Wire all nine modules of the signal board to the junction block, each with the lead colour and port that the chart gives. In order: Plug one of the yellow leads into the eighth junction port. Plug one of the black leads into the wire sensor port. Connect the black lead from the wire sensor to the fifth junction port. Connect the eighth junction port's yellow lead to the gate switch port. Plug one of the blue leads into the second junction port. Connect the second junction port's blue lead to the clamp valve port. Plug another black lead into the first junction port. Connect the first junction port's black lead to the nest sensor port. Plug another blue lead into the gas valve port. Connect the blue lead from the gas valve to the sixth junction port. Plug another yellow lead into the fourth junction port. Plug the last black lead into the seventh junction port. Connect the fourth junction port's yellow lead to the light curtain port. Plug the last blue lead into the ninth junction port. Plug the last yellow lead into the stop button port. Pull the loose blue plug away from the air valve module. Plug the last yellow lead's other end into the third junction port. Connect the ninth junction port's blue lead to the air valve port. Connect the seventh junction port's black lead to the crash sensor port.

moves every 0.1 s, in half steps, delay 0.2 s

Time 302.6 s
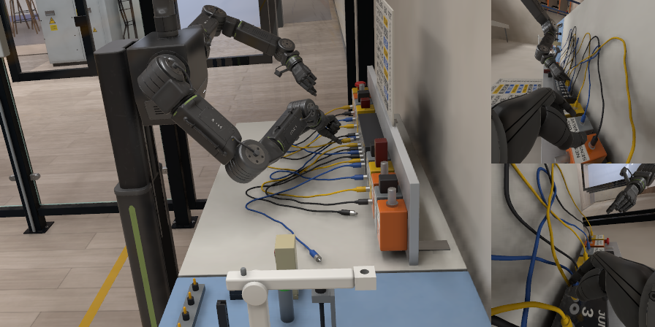C522 R557662684564576495512497599000t509534605i514546606m506537555r492535549l482535544e485640603 L549642764563577490512503599019t513482605i513438606m505464562r492466556l482468550e460574798

hold
hold
hold
hold
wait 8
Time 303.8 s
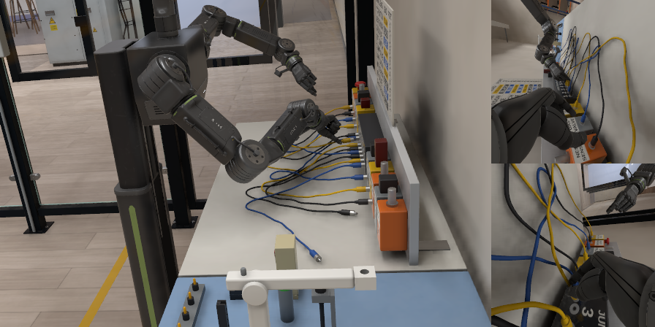C522 R557662684564576495512497599000t509534605i514546606m506537555r492535549l482535544e485640603 L549642764563577490512503599019t513482605i513438606m505464562r492466556l482468550e460574798

hold
hold
hold
hold
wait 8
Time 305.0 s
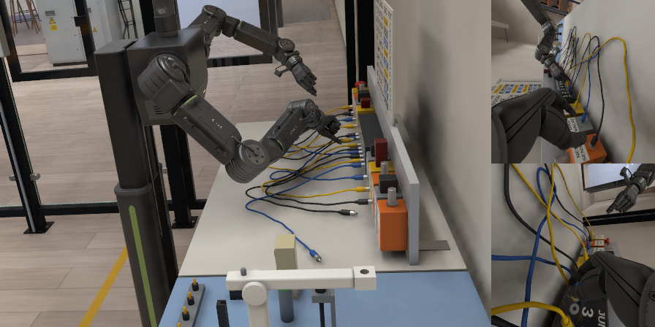C522 R557662684564576495512497599000t509534605i514546606m506537555r492535549l482535544e485640603 L549642764563577490512503599019t513482605i513438606m505464562r492466556l482468550e460574798

hold
hold
hold
hold
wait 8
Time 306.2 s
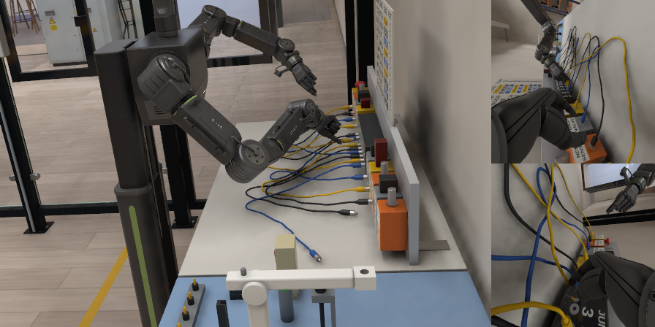C522 R557662684564576495512497599000t509534605i514546606m506537555r492535549l482535544e485640603 L549642764563577490512503599019t513482605i513438606m505464562r492466556l482468550e460574798

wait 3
R501500494500502502500
R503502490500506502500
R507502487500510502500
R508502485500512502500
R513500488
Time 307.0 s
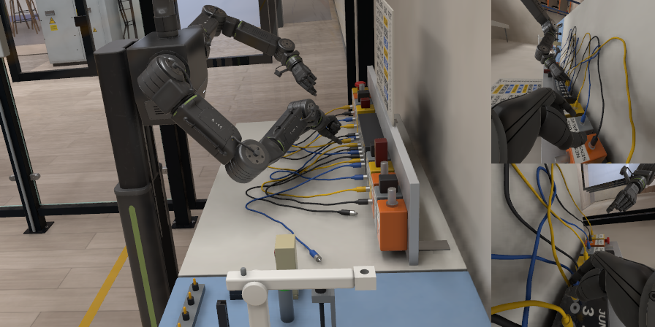C522 R558662683564577494513497599000t509534605i514546606m506537555r492535549l482535544e485640603 L549642764563577490512503599019t513482605i513438606m505464562r492466556l482468550e460574798

R515500492
R511500495
hold
Rm500500501
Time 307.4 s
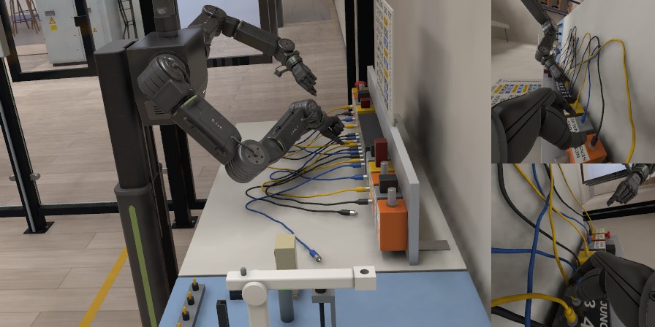C522 R560662681562578491518497598000t509534605i514546606m506537555r492535549l482535544e485640604 L549642764563577490512503599019t513482605i513438606m505464562r492466556l482468550e460574798

R502498498t505511496i502486495
Rt505513496i502485495m500501499r500501499
Rt505514495i502484494l500500499
Rt504516495i501484494
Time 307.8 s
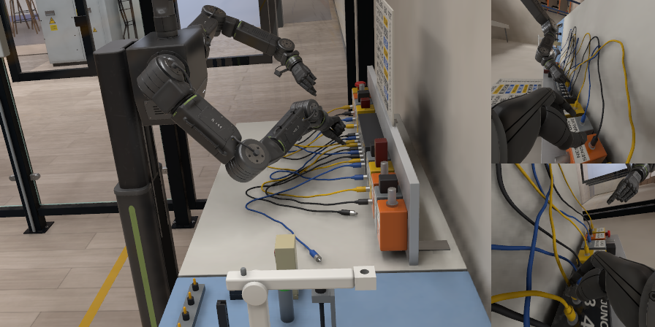C522 R560662681562578491518497598000t509534605i514546606m506537555r492535549l482535544e486639604 L548642764563577490512503599019t513482605i513438606m505464562r492466556l482468550e460574798

R500498498500500500500i501484493m500500499r500500499
R500498500500504500500t504518494i501483493m500500499
R501496506500514500500t502514496i498487495
R503496510500526500500t502512496i498487495
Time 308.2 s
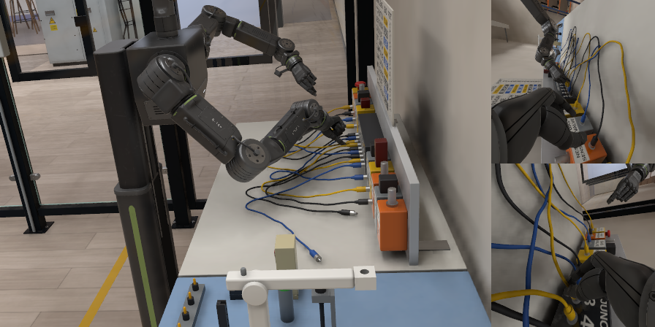C522 R561662681562578491519497598000t511533605i518544606m506538554r492536548l481535543e486639604 L549642764563577490512503599019t513482605i513438606m505464562r492466556l482468550e460574798

R508494513500536500500t504513496i501486495
R510496513500540500500t505515495i502484494
R513496509500542498500t505517494i503483493 L500500500
R515498504500540498500t504518493i501482492
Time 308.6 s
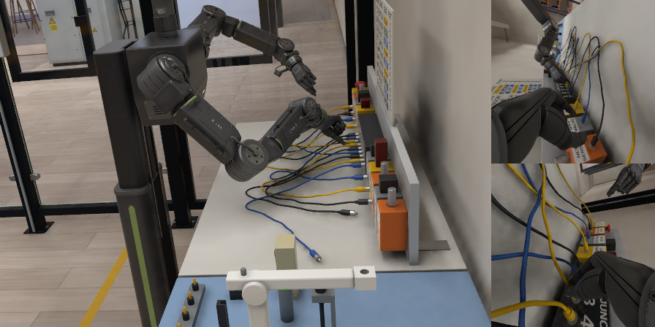C522 R561662682561578484529497596000t509533605i514545606m506538553r492536547l481535543e485641608 L548642764564577490512503599019t513482605i513438606m505464562r492466556l482468550e460574798

R522498499500528498500
R528498495
R527498493
R523500489500498498500
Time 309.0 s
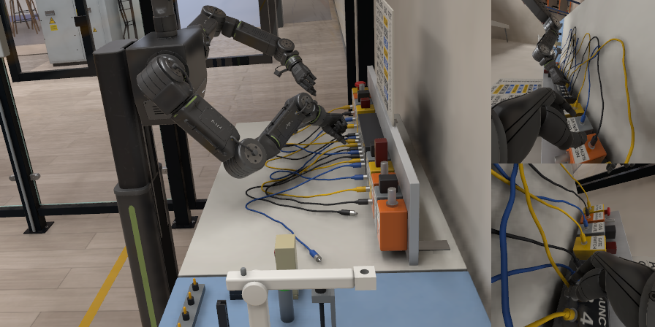C522 R562662684556578472549497587000t510532605i516543606m506538553r492536547l481535543e484643617 L548642764564577490512503599019t513482605i513438606m505464562r492466556l482468550e460574798

R515500490500484498500
R507500487500470498500
R502502486500458500500
R496502486500452500500
